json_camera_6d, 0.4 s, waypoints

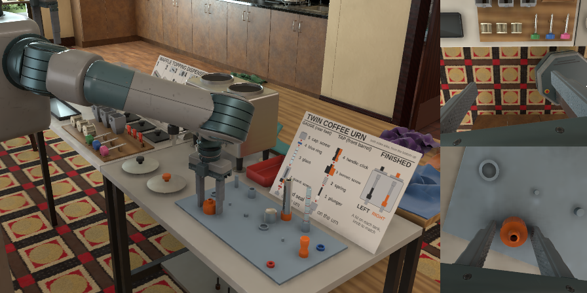R -31 184 1462, 0 91 41, 79 25 -56, 61. L -652 -412 1798, -1 91 41, 71 29 -64, 128. Base. Camera 790, 1 -91 -41
{"right": {"position": [-0.031, 0.184, 1.462], "rotation": [0.615, -0.321, 0.720, 0.789, 0.255, -0.560], "gripper": 0.061}, "left": {"position": [-0.652, -0.412, 1.798], "rotation": [0.706, -0.283, 0.650, 0.708, 0.291, -0.643], "gripper": 0.128}, "base": [0.000, 0.000, 0.000]}

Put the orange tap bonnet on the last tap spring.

{"right": {"position": [-0.031, 0.182, 1.461], "rotation": [0.620, -0.319, 0.717, 0.785, 0.257, -0.564], "gripper": 0.031}, "left": {"position": [-0.652, -0.412, 1.798], "rotation": [0.706, -0.283, 0.649, 0.708, 0.291, -0.643], "gripper": 0.128}, "base": [0.000, 0.001, 0.000]}
